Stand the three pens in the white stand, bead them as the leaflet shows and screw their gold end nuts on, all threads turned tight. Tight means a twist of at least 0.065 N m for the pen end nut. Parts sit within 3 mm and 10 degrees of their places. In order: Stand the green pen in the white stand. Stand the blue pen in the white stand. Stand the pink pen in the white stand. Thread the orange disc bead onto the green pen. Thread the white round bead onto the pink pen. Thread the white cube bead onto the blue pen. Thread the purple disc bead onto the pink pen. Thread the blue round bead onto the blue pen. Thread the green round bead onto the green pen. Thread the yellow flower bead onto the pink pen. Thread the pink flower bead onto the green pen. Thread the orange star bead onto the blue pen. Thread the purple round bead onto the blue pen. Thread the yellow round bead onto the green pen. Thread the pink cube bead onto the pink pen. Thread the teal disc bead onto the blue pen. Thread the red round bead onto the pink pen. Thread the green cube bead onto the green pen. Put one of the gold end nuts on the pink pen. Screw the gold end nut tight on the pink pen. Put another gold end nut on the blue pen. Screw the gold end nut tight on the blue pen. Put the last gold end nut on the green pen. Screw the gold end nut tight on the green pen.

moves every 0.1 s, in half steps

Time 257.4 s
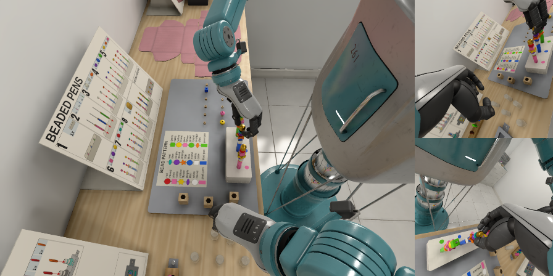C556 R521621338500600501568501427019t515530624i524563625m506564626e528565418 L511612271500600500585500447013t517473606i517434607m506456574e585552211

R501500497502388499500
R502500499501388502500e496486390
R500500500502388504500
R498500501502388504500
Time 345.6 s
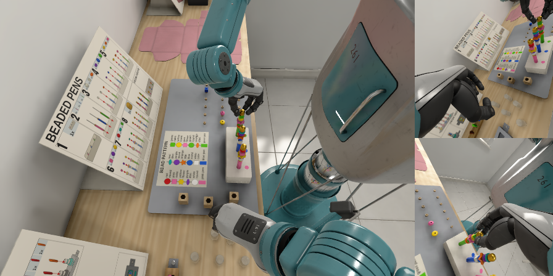C556 R522621352499600500592500538012t515533625i524560626m506561626e526556401 L511612271500600500584500447013t517473606i517434607m506456574e585552211

Rt500506500i499494500m500494500
Rt500503499i499498499m500498499
Rt501509497i499496498m500496497
Rt502516494i499494497m499493496
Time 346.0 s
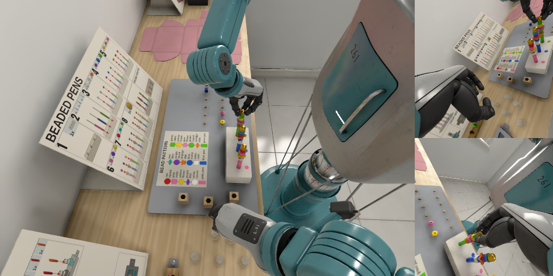C556 R522621352499600500592500538008t515535625i524558625m506558626e526555401 L511612271500600500584500447013t517473606i517434607m506456574e585552211

Rt502519493i498492497m499491496
hold
Ri498491497m500491496
hold
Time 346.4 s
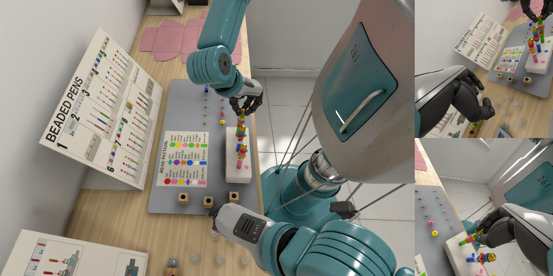C556 R522621352499600500592500538006t515537624i524558625m506558626e526556401 L511612271500600500584500447013t517473606i517434607m506456574e585552211

hold
R501500502500506500500
R501500502500544500500
R500500500500586500500e501506564
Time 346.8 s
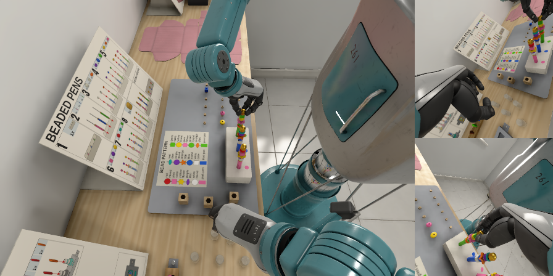C556 R522621352499600500596501526006t515537624i524557625m506558626e526556403 L511612270500600501584500447013t517473606i517434607m506456574e585552211

R499500503499606498500
R499500503499610498500e511500597
R500500500500612500500
R500500500500612500500e523486598
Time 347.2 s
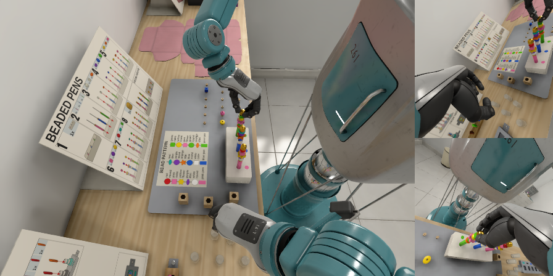C556 R522621352500600501586501450006t515537624i524557625m506558626e528556422 L511612271500600501584500446013t517473606i517434607m506456574e585552211

R500500500498612501500
R500500500498608501500e528462578
R500500500497588499500e521448550
R500500500497568499500
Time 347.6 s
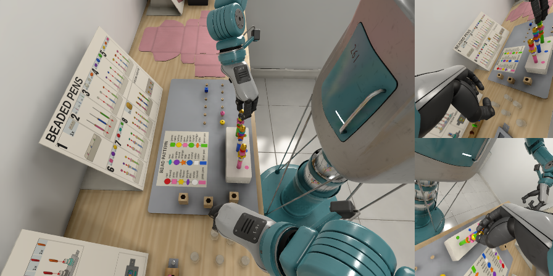C556 R522621352500600501529501404006t514537624i524557625m506558626e532549437 L511612271500600500584500446013t517473606i517434607m506456574e585552211

R500500500498558501500e507438505
R500500500500554500500
R502498499500548500500e501418466
R503500501499542498500
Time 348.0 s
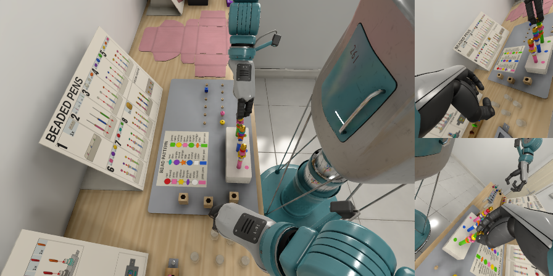C556 R522621352500600501494501400006t514537624i524556625m507558626e533534435 L511612271500600500584500446013t517473606i517434607m506456574e585552211

R504500500499540498500e503506510 Le500498500
R500500500499540498500
R497500499500540500500
R500500500500550500500
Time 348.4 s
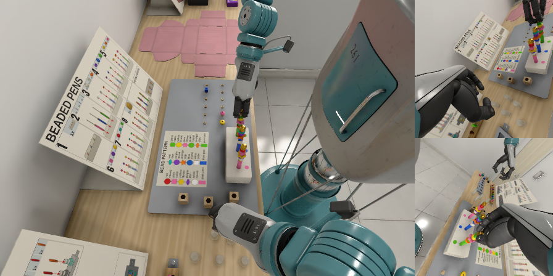C556 R523621352501600500462500407006t514537624i524556625m507558626e534539439 L511612271500600500584500447013t517473606i517434607m506456574e585552211

R500500500500578500500
R497500499500602500500e485568474
R497500499501612502500t505517494
R499500498501612502500e468548413
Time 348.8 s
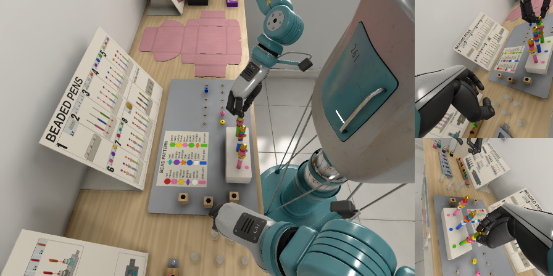C556 R522621352501600500413501450006t513537624i524556625m507559626e531553435 L511612271500600500584500447013t517473606i517434607m506456574e585552211

R500500500501612502500
R500500500501594502500
R500498500503554501500t508517494i498494498m499489495e491520446
hold
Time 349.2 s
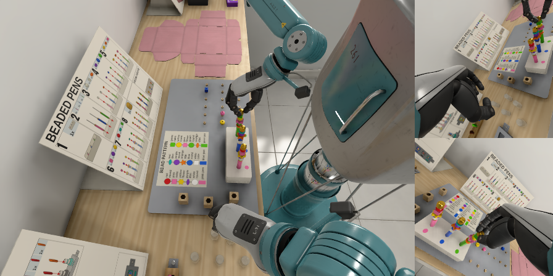C556 R522621352500600499401500511005t510537624i524555625m507559626e527561419 L511612270500600500584500447013t517473606i517434607m506456574e585552211

R501500502t511517494i498495498
hold
hold
R499498498
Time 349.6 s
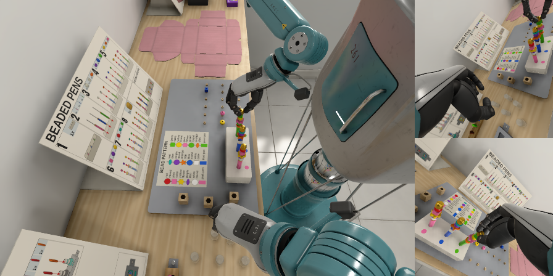C556 R522621352500600500401500512005t511538624i524555625m506559626e527561418 L511612271500600500584500447013t517473606i517434607m506456574e585552211

Rt510515495i499495498m499490495
R499500498t504506498i499498499m500496498
Rt499500500i500501500m500501500
Rt500499500
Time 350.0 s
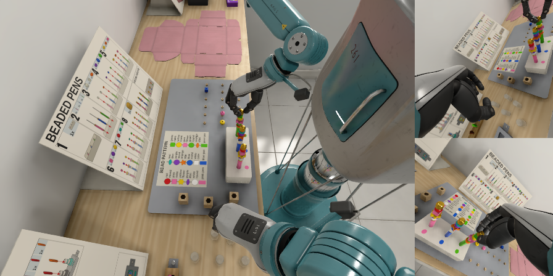C556 R522621351500600500401500512006t510536624i524555625m506560626e527561418 L511612271500600500584500446013t517473606i517434607m506456574e585552211

Rt501498500i500502500m500502500
Rt501498500i500503500m500502500
Rt502496500i500505500m500504500
Rt503496500i500506500
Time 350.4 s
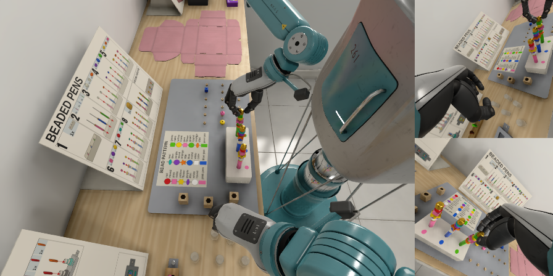C556 R522621352500600500401500512013t510533624i524559625m506563626e527561418 L511612271500600500584500447013t517473606i517434607m506456574e585552211

Rt504497500m500501499
hold
R502496499
R502484499
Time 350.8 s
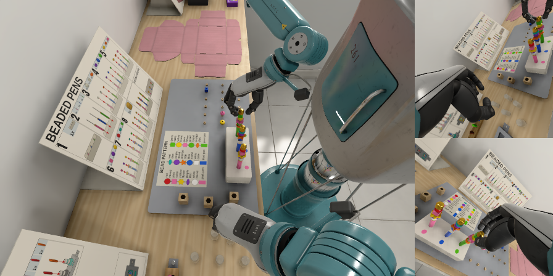C556 R522621351500600500401500512018t514531624i524563625m506564625e527561418 L511612271500600500584500447013t517473606i517434607m506456574e585552211

R496468502500496500500t501495500i500505500m500504500
R489446510500488500500t501489500i500510500m500510500
R483428520500478500500t501485500i500515500m500515500e506444548
R476418532500470500500t500483500i500517500m500517500e516434572
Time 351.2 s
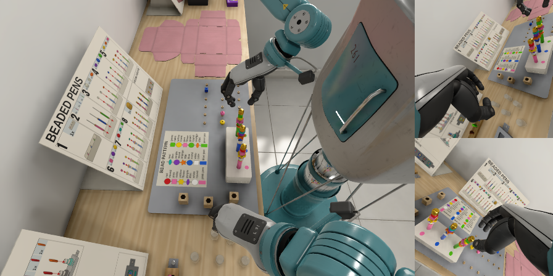C556 R521613353500600500400500506032t515524624i524570625m506570625e528554423 L511612271500600501584500447013t517473606i517434607m506456574e585552211

R471422546500466500500
R471440562499466498500i500506500m500506500
R476466577499466498500
R488498587500466500500
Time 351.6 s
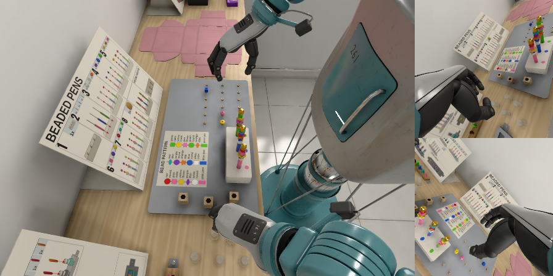C556 R515598366500600499402500479060t515510624i524584625m506584625e537545445 L511612271500600501584500446013t517473606i517434607m506456574e585552211

R500524585500468500500
R514540576500470500500e583520590
R521540559500474500500
R521530537500482500500
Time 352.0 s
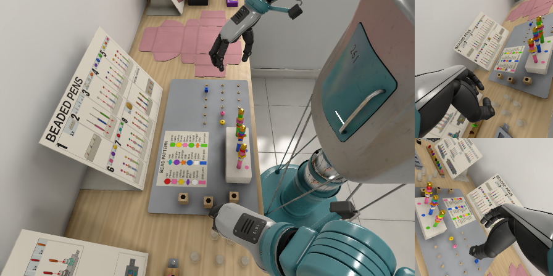C556 R516603380500600499408500460060t515509624i524584625m506584625e554549465 L511612271500600501584500446013t517473606i517434607m506456574e585552211

R514518520500490500500
R506508508
R501502502502498499500
hold
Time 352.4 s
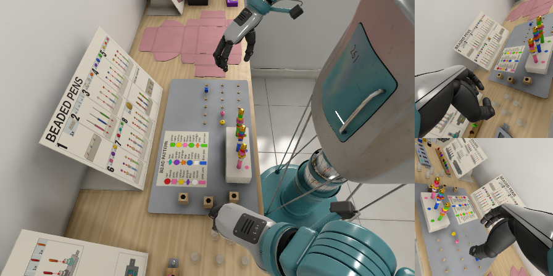C556 R519607384500600499412500453060t515509624i524584625m506584625e557551467 L511612271500600500585500447013t517473606i517434607m506456574e585552211

hold
Rt500503500i500498500m500498500 L497500513500498500500t500502500i500498500
Rt500508500i500492500m500493500 L496502527500496500500t500503500i500497500
Rt500513500i500487500m500488500 L492502551500494500500
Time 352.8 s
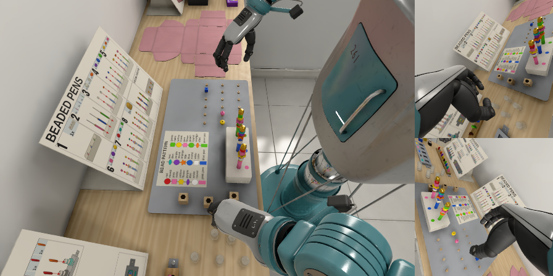C556 R519607384500600500412500453055t515512624i524582625m506582625e557551467 L511612273500600500585500448015t517474606i517432607m506456574e583553211

Rt500512500i500488500m500488500 L489502572500490500500
Rt500506500i500494500m500493500 L489502590500488500500
Rt501503500m500498500 L490502601500486500500e401512539
Rt500499500i500499500m500498500 L498504606500486500500e395514550
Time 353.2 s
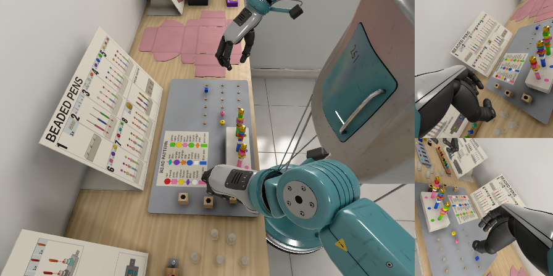C556 R519607384500600500412500453034t515522624i524571625m506571625e557550467 L509612288500600500589500454017t517476606i517431607m506456574e566556217

Rt500503500i500497500m500497500 L502504606498486501500
Rt500504499i499498500m500497499 L513508606500486500500
Rt501511498i499495499m500495498 L519510605501486502500
Rt500501500i500501500m500499500 L528514600501486502500
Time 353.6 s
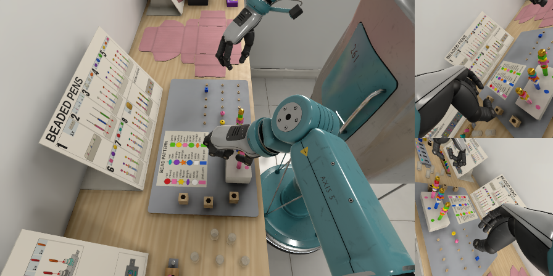C556 R518607384500600500412500453026t515527624i523568625m506567624e557550467 L511614314500600500593500464017t517476606i517431607m506456574e545562232

Rt500504500i500498500m500498500 L533518597500488500500
Rt499496501i500501501m500502501 L539522586500488500500e440534599
L539524572500490500500e455530590
L530518550500492500500
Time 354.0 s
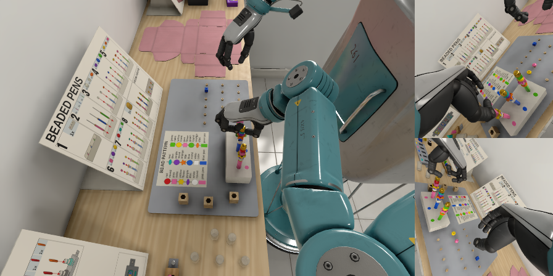C556 R518607384500600500412500453026t515527624i523568625m506567625e557550467 L518618332500600500596500473017t517476606i517431607m506456574e532569252

L520512530
L509506513500498500500
hold
L500500500
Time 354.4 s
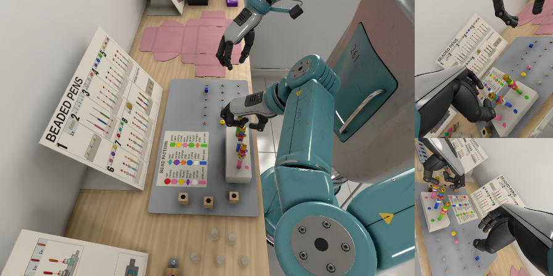C556 R519607384500600500412500453028t515526624i523568626m506568625e557550467 L521620336500600500597500475017t517476606i517431607m506456574e530572258

hold
hold
L500510500
L500520500
L500532500
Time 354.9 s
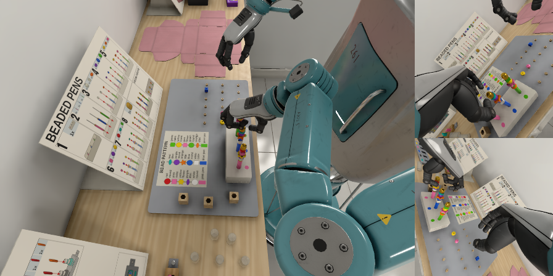C556 R519607384500600500412500453028t515526624i523568626m506568625e557551467 L521623336500600500597500475017t517476606i517431607m506456574e530573258

L500542500
L502546499
L500544500e508518498
L500536500e506512499
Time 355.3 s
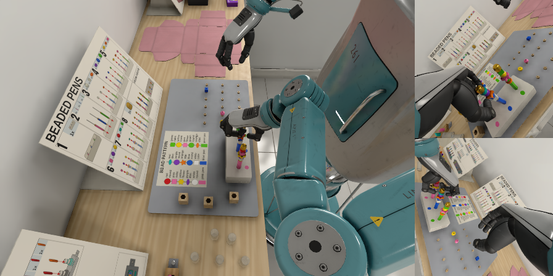C556 R519607384500600500412500453028t515526624i523568626m506568625e557550467 L521632336500600500597500475017t517476606i517431607m506456574e532577257

L500526500e504510500
L502514499
L500504500
R500500500
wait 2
Lt500495500i500505500
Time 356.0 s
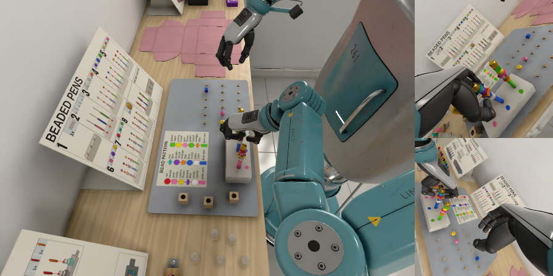C556 R519607384500600500412500453028t515526624i523568626m506568625e557551467 L521635336500600500597500475017t517476606i517431607m506456574e533579257

hold
Li500505500
Li500505500
Li500505500
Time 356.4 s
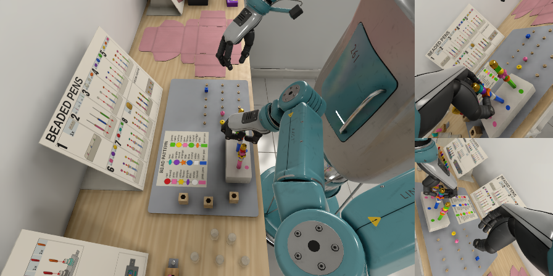C556 R519607384500600500412500453028t515526624i523568626m506568625e557551467 L521635336500600500597500475010t517471606i518436608m506456574e533579257

Lt500498500i500505500
Lt501497500i501505500
Lt501496500i501505500
Lt500499501i500501500
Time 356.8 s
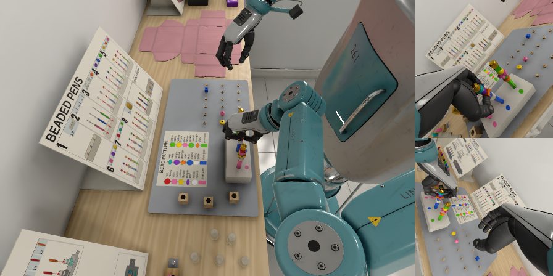C556 R519607384500600500412500453028t515526624i523568626m506568625e557551467 L521634336500600500597500475004t518468606i519442608m506456574e533579257

Lt500499499i500502498
Lt500497498i500504497m500500497
Lt500495497i501505497
L500500500500498500500m500500497
L500500500500494500500t500495498i501506498m500500497
L500500500500490500500m500500497
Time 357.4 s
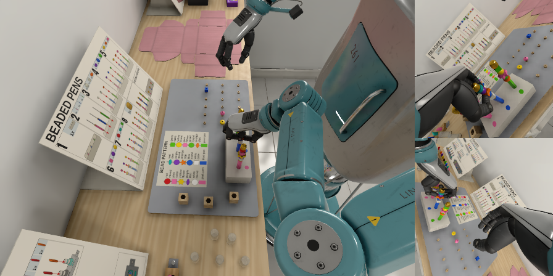C556 R519607384500600500412500453028t515526624i523568626m506568625e557551467 L521635336500600500597500477003t518467606i518442608m506456570e533579258

L500500500500486500500m500500497
L502500499500484500500m500500497
L502500499500482500500
L502500499500482500500m500500497
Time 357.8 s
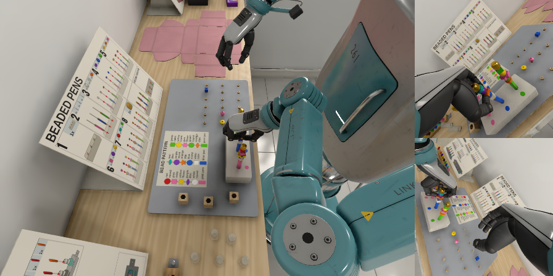C556 R519607384500600500412500453028t515526624i523568626m506568625e557551467 L521634336500600500599500488003t517466606i518442608m506456567e533581261

L500500500500482500500
L500500500500482500500t501496498m500500497
L503500501500482500500
L502500499500482500500
